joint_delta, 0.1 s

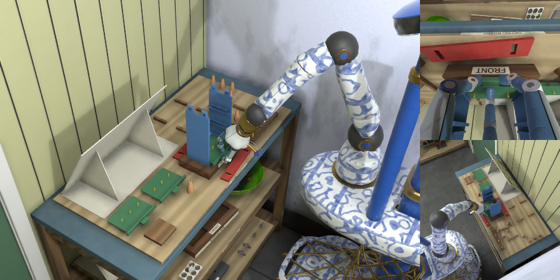R joints -22 17 10 127 -54 21 20, 479 180 72, 46 -1 -89, 46 86 23, 22, tips 0 -22 146, 22 13 146, -8 5 146. Torso joints 500. Base. Camera -185 1303 1290, 41 -63 -67, -84 -55 0

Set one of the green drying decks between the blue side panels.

R508513500480503501485485t500508497i492494496m507495496
